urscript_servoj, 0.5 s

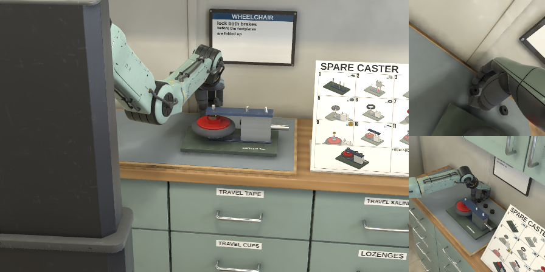R joints 18 39 57 11 -60 -19, 797 -183 932, 0 0 -100, 100 -4 0, 36, tips 20 29 148, 31 83 150, 8 84 150, -14 48 80. Torso joints 748. Base. Camera -1099 -354 1788, 90 8 -43, 9 -100 0
servoj([0.3213, 0.6735, 0.9885, 0.1960, -1.0473, -0.3247])
rq_move(176)
set_thumb([0.020, 0.029, 0.148])
set_index([0.031, 0.083, 0.150])
set_middle([0.008, 0.084, 0.150])
set_ring([-0.014, 0.048, 0.080])
set_torso([0.748])
set_base([0.000, 0.000, 0.0000])

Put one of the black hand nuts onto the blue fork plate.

servoj([0.3215, 0.6727, 0.9893, 0.1957, -1.0459, -0.3245])
rq_move(198)
set_thumb([0.020, 0.034, 0.148])
set_index([0.031, 0.077, 0.150])
set_middle([0.008, 0.080, 0.150])
set_ring([-0.013, 0.048, 0.080])
set_base([0.000, 0.000, 0.0002])
